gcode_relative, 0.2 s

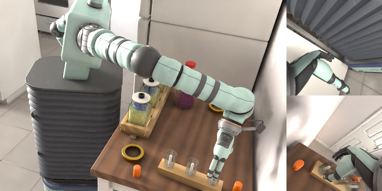R 476 -655 907, 0 0 -100, -59 -81 0, 50, tips 13 8 105, 18 71 105, 4 71 105. L 53 285 513, 0 0 -100, -65 76 0, 81, tips 13 10 103, 18 -89 104, 3 -89 105. Base. Camera 183 -1212 1521, 9 83 -55, 100 -5 8

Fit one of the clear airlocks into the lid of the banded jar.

T1 G91 G1 X-0.5 Y-0.4 Z-11.2 A0.0 B0.0 C0.0 S50.2
